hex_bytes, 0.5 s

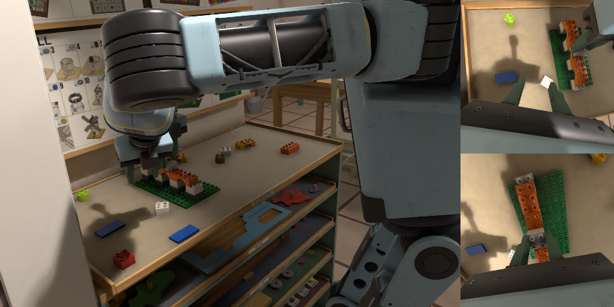R -187 407 949, -3 100 0, 66 2 75, 31. L -218 371 794, -24 86 45, 88 0 47, 47. Base. Camera 1305, -2 38 92, 100 5 0

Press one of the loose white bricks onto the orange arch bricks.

7FF7FE8997C07C3807FF080080080080080080093A800800800
